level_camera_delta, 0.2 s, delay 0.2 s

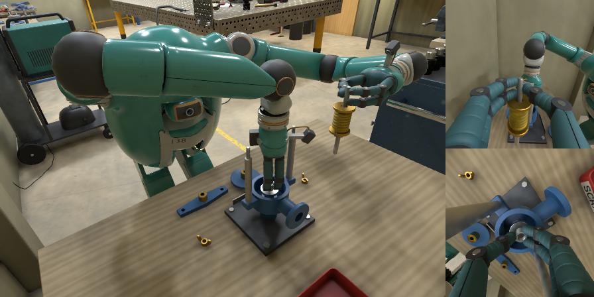R 81 412 468, 0 100 0, 0 0 -100, 9, tips 0 -14 145, 12 11 147, -12 13 147. L 245 239 524, -83 1 -56, -56 -1 83, 5, tips 0 12 145, 12 -10 146, -12 -10 147. Base. Camera 536, -4 56 83, 100 6 0

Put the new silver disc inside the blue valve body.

R500503502500500500491t500508497i500493498m500493498 L500499500500500500495t500490495i500508497m500509497
